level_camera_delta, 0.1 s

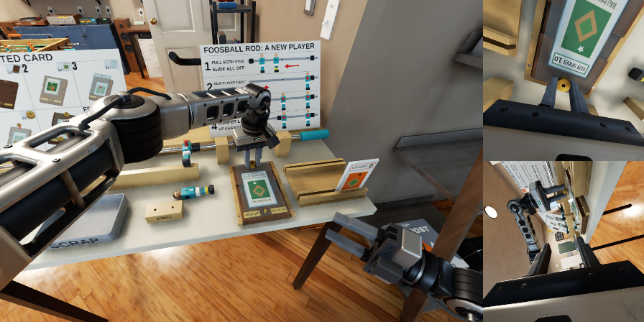R 197 376 207, -82 4 58, 1 100 -7, 50. L 34 415 451, 0 100 0, -96 0 -29, 23. Base. Head 7 42. Camera 458, 0 67 74, 100 0 0

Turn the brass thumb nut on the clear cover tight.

R500500500 L500500499500502500489 B500500500
